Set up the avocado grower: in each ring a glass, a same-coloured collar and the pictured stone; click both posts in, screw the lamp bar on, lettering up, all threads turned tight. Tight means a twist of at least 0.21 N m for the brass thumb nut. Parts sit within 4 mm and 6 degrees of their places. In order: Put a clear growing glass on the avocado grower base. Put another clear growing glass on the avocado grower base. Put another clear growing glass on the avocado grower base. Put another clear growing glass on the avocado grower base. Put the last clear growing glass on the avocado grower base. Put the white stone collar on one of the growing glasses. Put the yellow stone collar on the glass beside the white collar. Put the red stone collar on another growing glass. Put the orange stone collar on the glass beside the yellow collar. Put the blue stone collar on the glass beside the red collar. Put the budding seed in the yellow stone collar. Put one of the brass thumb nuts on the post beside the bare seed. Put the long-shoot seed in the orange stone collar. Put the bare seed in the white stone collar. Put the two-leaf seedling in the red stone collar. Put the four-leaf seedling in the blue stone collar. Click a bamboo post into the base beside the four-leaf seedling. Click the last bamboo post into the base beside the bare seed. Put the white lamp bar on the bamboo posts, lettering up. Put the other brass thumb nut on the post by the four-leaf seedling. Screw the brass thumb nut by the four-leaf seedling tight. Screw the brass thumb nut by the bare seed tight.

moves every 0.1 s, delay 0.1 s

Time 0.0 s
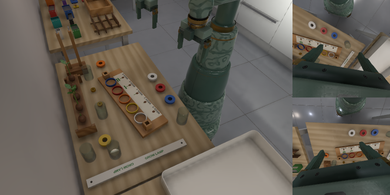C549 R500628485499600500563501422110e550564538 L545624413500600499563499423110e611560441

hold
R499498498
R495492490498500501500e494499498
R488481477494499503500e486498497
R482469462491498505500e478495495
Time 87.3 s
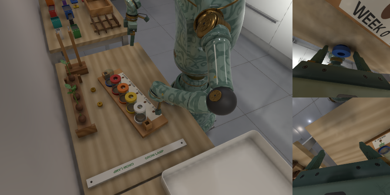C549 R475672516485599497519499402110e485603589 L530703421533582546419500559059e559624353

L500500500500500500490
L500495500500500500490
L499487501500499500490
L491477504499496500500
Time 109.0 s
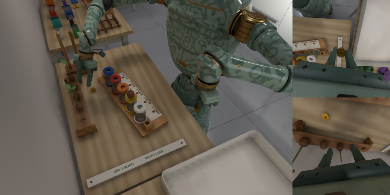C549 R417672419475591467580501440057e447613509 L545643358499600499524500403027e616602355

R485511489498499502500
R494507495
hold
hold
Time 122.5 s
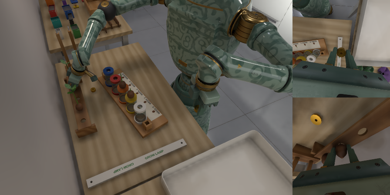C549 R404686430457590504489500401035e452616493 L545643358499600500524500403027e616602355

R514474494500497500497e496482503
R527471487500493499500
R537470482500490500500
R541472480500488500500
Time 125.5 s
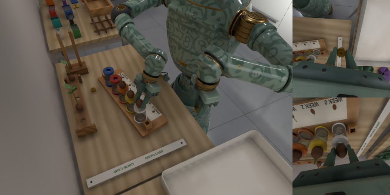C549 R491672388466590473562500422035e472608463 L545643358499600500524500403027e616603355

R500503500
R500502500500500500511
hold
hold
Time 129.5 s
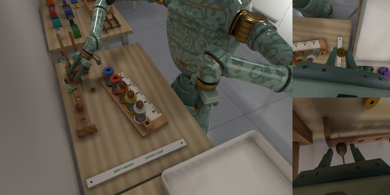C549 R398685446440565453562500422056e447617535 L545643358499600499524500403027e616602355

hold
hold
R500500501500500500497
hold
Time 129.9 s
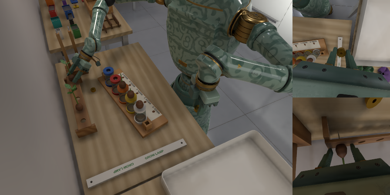C549 R397685446440564452562500422056e447618535 L545643358499600499524500403027e616602355

R500499500500500500497
R501499500
R501499500500500500497
hold
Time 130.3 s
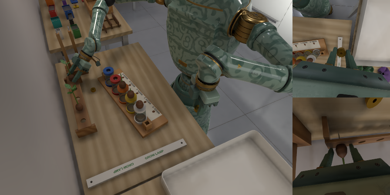C549 R397685446440564452562500422047e447618534 L545643358499600499524500403027e616602355

R500499501500500500497
hold
R500499500500500500497
hold
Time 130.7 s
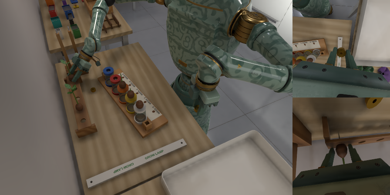C549 R397685446440565453562500422041e447617535 L545643358499600499524500403027e616602355

R500500500500500500497
hold
R501500500500500500497
R501499500
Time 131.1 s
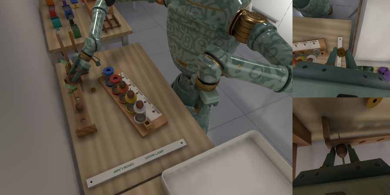C549 R397685446440565453562500422036e447618534 L545643358499600499524500403027e616602355

R501499501500500500497
R500499501
R500494500500500500497
R500486500500500500497
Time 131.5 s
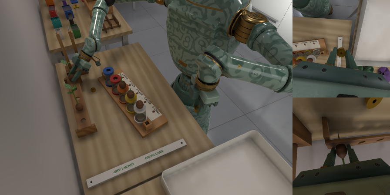C549 R397685446440565453562500422035e447617535 L545643358499600499524500403027e616602355

R500476500500500500497
R501468501
R508464499500497500500
R519466496500493500500
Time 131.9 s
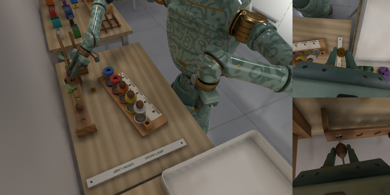C549 R398673446441565452563500423035e447612538 L545643358499600500524500403027e616602355

R532472493500488500500e502485513
R543480491500484500500e503489514
R549487490500482500500e503493512
R552489489500481500500e503495510
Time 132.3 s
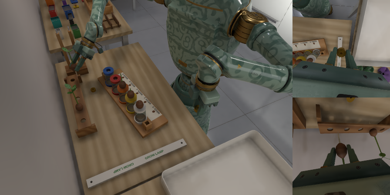C549 R412664443450565443576501435035e448607544 L545643358499600500524500403027e616602355

R553489489500481500500e502494507
R552488489500481500500e501494505
R552489490500481499500e501495502
R553489490500481499500e500494500
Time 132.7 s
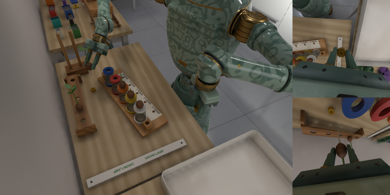C549 R433660438467565432590501457035e449605546 L545643358499600500524500403027e616602355

R553489491499481500500e499492498
R551490491500481500500e498493495
R540495492500485499500e498495494
R526503495500490499500
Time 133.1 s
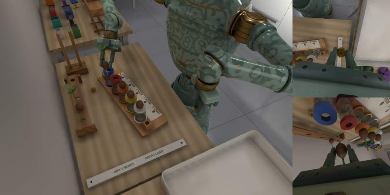C549 R454656434486565425598501482035e448602544 L545643358499600500524500403027e616602355

R513508499500495500500
R505505500
hold
hold
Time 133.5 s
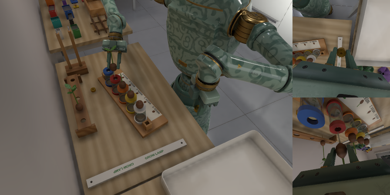C549 R459658434491565425599501489035e448603543 L545643358499600500524500403027e616603355

hold
R500507500
R500514500
R501519501
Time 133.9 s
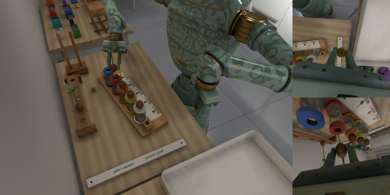C549 R459662433491565425599501489035e448605542 L545643358499600499524500403027e616603355

R500521501
R500522501
R500520500
R500513500
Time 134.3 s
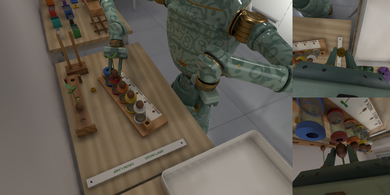C549 R459671433491565425599501489035e447610541 L545643358499600499524500403027e616603355

R501508501
R501504501
R500502501500500500511
R500501500
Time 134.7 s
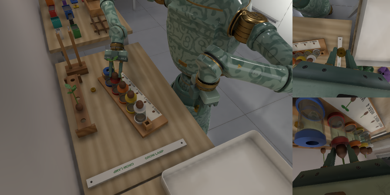C549 R459672434491565425599501489044e448612541 L545643358499600499524500403027e616603355

hold
hold
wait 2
R501494507
R502488513
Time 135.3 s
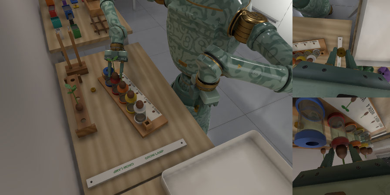C549 R459672434491565425599501489046e448612542 L545643358499600500524500403027e616603355

R502482521
R499478525500499500510
R484481524499497500500
R469487516498495500500
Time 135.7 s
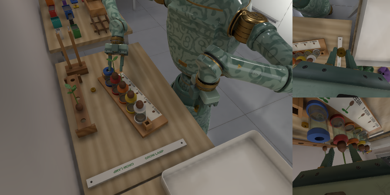C549 R457664444492565424600501491056e451607554 L545643358499600500524500403027e616603355

R459496500497494500500
R457503484497493500500
R459508471497494500500e488502469
R463511465497494501500
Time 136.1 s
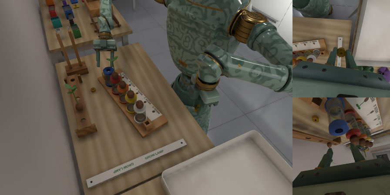C549 R442664441499562422600501499056e450603548 L545643358499600499524500403027e616602355

R469515464497494500500
R470515462497494500500
R471515461497494500500
R473515461497494500500
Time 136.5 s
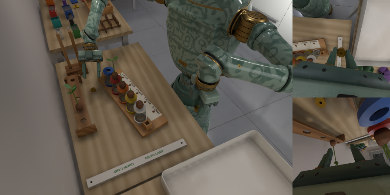C549 R427671423507559419600500508056e447616532 L545643358499600499524500403027e616602355

R475516462497495500500
R478515465497496500500
R487513473
R496511482
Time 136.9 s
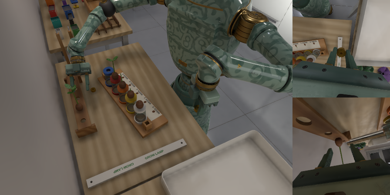C549 R418676410512556418599500514056e449628513 L545643358499600499524500403027e616602355

R500506491500500501500
hold
R501500500
hold
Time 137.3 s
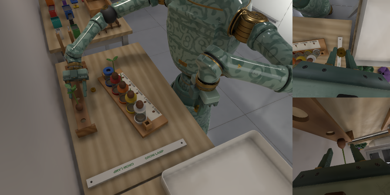C549 R418678406512556418599501515056e450629510 L545643358499600500524500403027e616602355

R501501499
R502505493
R503510486e506511482
R504514479e511515473
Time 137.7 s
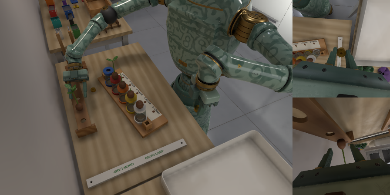C549 R418680403512556418599501515056e451631506 L545643358499600499524500403027e616602355

R504516477e514514468
R504511482500500500500e512508474
R502507491e507504484
R500502497
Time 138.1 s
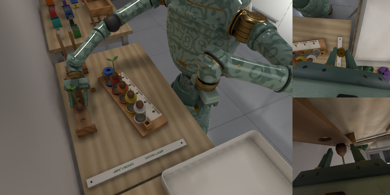C549 R419685396512556418599500515056e456635496 L545643358499600499524500403027e616602355

R500500499
hold
R501499500500500500497
hold
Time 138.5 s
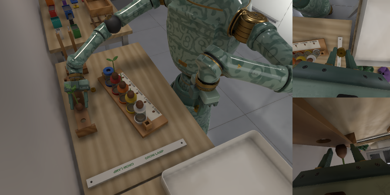C549 R419686395512556418599501515056e456635495 L545643358499600500524500403027e616602355

R500499501500500500497
hold
R500499500500500500497
hold
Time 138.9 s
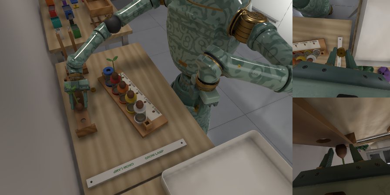C549 R419686395512556418599500515048e456635495 L545643358499600500524500403027e616602355

R501500500500500500497
R500500501
R500500501500500500497
hold
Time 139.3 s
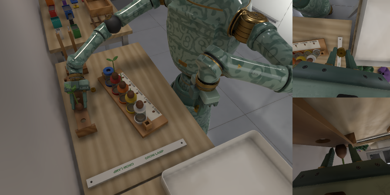C549 R419686395512556418599500515042e456635495 L545643358499600500524500403027e616602355

R501499500500500500497
hold
R500499501500500500497
hold
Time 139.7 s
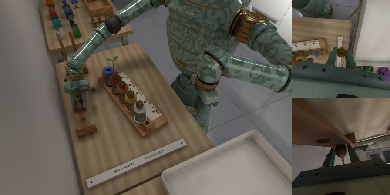C549 R419686395512556418599500515036e456635495 L545643358499600500524500403027e616602355

R500499501500500500497
hold
R500498500500500500497
R500491500500500500497
R501481500500500500497
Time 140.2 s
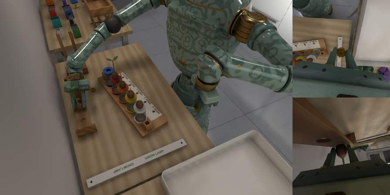C549 R419684395512556418599500515035e456635496 L545643358499600500524500403027e616602355

R501471501
R501465502
R503462506500499500500
R508463513499498500500e486478527
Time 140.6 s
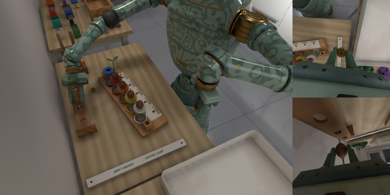C549 R420669397512556418599501515035e451628502 L545643358499600500524500403027e616602355

R516472528499496500500
R523481541500494500500
R526486548500493500500
R527487548500492500500
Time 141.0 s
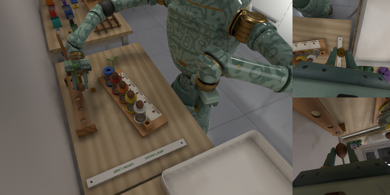C549 R428662411517556419598501521035e447622522 L545643358499600500524500403027e616602355

R528488548500492499500e502491550
R528488548500492499500e505489549
R528488548500492500500
R527488548500492500500
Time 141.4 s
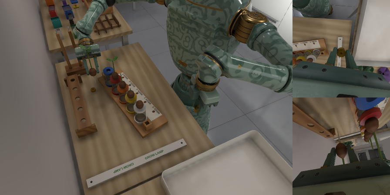C549 R439657431525556421595501531035e449618542 L545643358499600500524500403027e616602355

R526488547500493499500
R524491543500493499500
R518499530500495500500
R510507517500497500500
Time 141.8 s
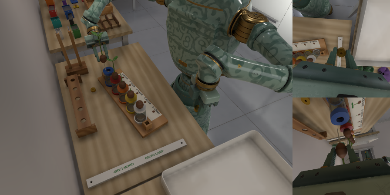C549 R449654447531556423592501538035e454615558 L545643358499600500524500403027e616602355

R504507507
R501503502
R501500500500499500500
hold
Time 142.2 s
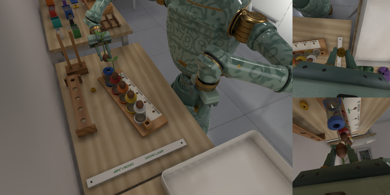C549 R450656449533556424592501540035e455615559 L545643358499600499524500403027e616602355

hold
R499507500
R499515500
R500521500
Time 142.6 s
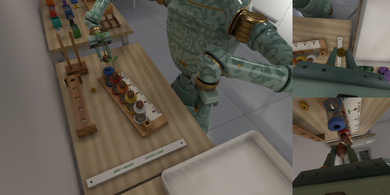C549 R449659449533556424591501540035e455616558 L545643358499600499524500403027e616602355

R501523501
R501524501
R500523500e499505496
R500517500
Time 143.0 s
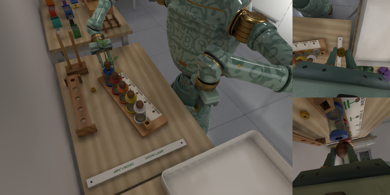C549 R450669449533556424591501540035e454620557 L545643358499600499524500403027e616602355

R500510501
R501505501
R500503500500500500511
hold
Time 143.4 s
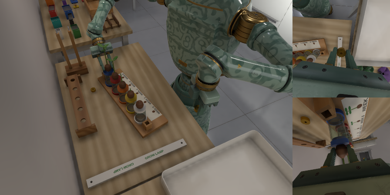C549 R449672449533556424591501540040e454620556 L545643358499600499524500403027e616602355

hold
hold
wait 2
R497495507
R494489515500500500497
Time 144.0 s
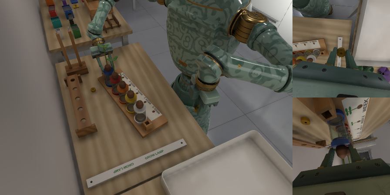C549 R449672450533556424592501540046e454620557 L545643358499600500524500403027e616602355

R490482523
R487476526502500501497
R483469523508500503497
R481462517513500506497
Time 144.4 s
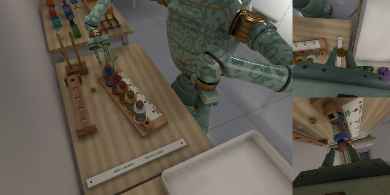C549 R443663460532560427592501540040e457615563 L545643358499600499524500403027e616602355

R479460513516500507497
R479460512518500508497
R479460512518500508497
R478459512518500508497
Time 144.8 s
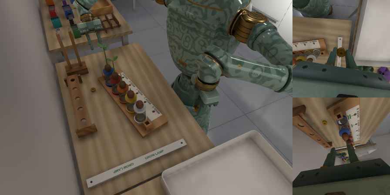C549 R435646465524579443592501540034e455608561 L545643358499600499524500403027e616602355

R477462512518500508496
R475464513518500508500e489478475
R472467515518500508500
R470470516518501508500
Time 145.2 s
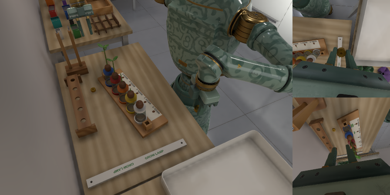C549 R424631471514592465592501540030e451600551 L545643358499600499524500403027e616602355

R467476517518501508500
R463482519518500508500
R459488521517500508500
R460493520516500507500
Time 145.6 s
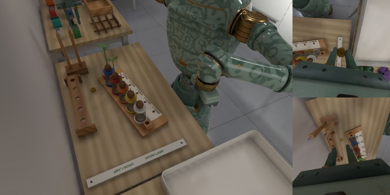C549 R409623479504599488592501539030e448593540 L545643358499600499524500403027e616602355

R472502515512500505500
R485510508507500503500
R494509503
R498503501
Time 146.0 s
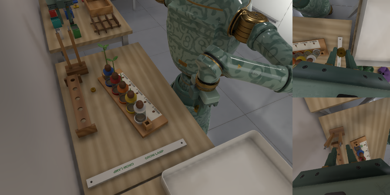C549 R401626483500600500592500539030e447592535 L545643358499600500524500403027e616602355

R500500500500500501500
hold
hold
R500506501
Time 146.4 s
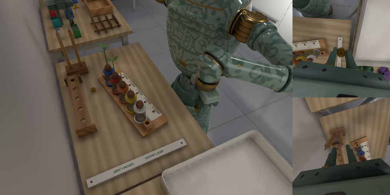C549 R401626483499600500592501539030e447592535 L545643358499600499524500403027e616602355

R501515501
R501524501
R500531500
R500534500
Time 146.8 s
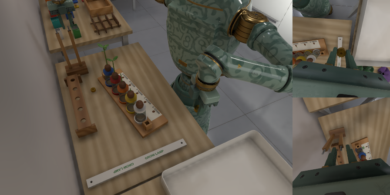C549 R401637483499600500592501539030e447597537 L545643358499600500524500403027e616602355

R501533500
R501528501
R500523501
R500515500
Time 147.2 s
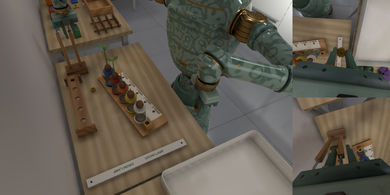C549 R401647483499600500592501539030e447603539 L545643358499600499524500403027e616602355

R500509500
hold
hold
hold
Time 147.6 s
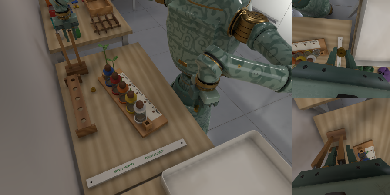C549 R401650483499600500592501539030e447604539 L545643358499600499524500403027e616602355

R501499500500500500470
hold
hold
hold
R501495501
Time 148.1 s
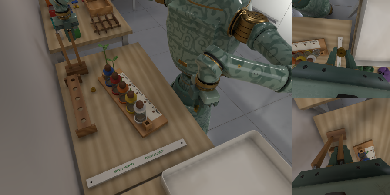C549 R401650483499600500592501539016e447604539 L545643358499600499524500403027e616602355

R501487501
R500476501
R500467500
R510466495500499500500
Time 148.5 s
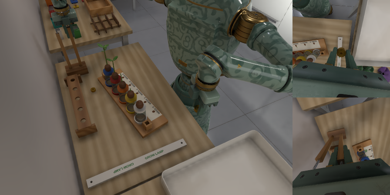C549 R401641483499600500592501539016e447600538 L545643358499600499524500403027e616602355

R526473487500496500500
R539482480500494500500
R546490477500494500500
R549494475500494500500
